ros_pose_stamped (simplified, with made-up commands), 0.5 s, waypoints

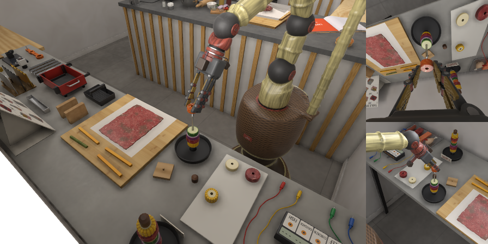R 617 4 256, 51 1 -86, -1 100 0, 37. Base. Camera 1024 493 759, -43 -59 -68, -78 62 -4
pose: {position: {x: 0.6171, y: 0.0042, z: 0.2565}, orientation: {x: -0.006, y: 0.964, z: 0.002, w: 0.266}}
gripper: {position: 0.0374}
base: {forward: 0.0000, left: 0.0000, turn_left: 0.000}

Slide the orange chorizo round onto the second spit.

pose: {position: {x: 0.6164, y: 0.0051, z: 0.2094}, orientation: {x: -0.006, y: 0.964, z: 0.003, w: 0.265}}
gripper: {position: 0.0338}
base: {forward: -0.0001, left: 0.0000, turn_left: 0.000}
